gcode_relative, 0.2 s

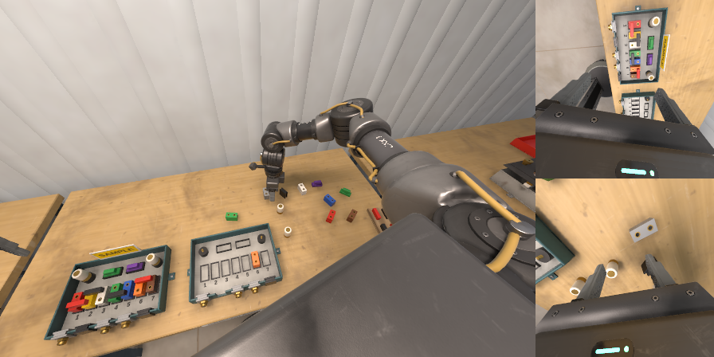R 550 -297 96, 0 0 -100, 84 -54 0, 68. L 430 370 373, 0 0 -100, 84 -54 0, 110. Base. Head -28 49. Camera 119 -38 756, 58 -31 -75, -48 -88 0

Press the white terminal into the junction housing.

T1 G91 G1 X-1.0 Y-44.4 Z-5.1 A0.0 B0.0 C5.9 S68.5
